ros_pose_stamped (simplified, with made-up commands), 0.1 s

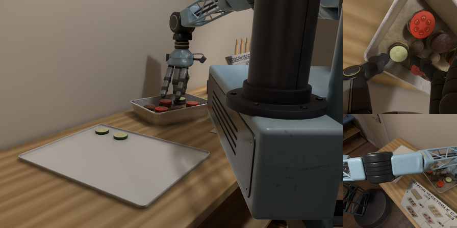R 955 241 83, -3 1 -100, -93 36 4, 44, tips 0 -35 176, 30 115 165, 0 32 178, -30 115 165. Camera -340 304 398, 95 -2 -31, -2 -100 2
pose: {position: {x: 0.9552, y: 0.2413, z: 0.0834}, orientation: {x: 0.566, y: -0.824, z: -0.016, w: 0.010}}
gripper: {position: 0.0440}
thumb: {thumb_x: 0.0000, thumb_y: -0.0350, thumb_z: 0.1757}
index: {index_x: 0.0303, index_y: 0.1151, index_z: 0.1652}
middle: {middle_x: 0.0000, middle_y: 0.0323, middle_z: 0.1781}
ring: {ring_x: -0.0303, ring_y: 0.1151, ring_z: 0.1651}

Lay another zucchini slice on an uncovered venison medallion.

pose: {position: {x: 0.9318, y: 0.2564, z: 0.1101}, orientation: {x: 0.521, y: -0.853, z: -0.016, w: 0.009}}
gripper: {position: 0.0571}
thumb: {thumb_x: 0.0000, thumb_y: -0.0407, thumb_z: 0.1758}
index: {index_x: 0.0303, index_y: 0.1204, index_z: 0.1600}
middle: {middle_x: 0.0000, middle_y: 0.0386, middle_z: 0.1781}
ring: {ring_x: -0.0303, ring_y: 0.1230, ring_z: 0.1588}
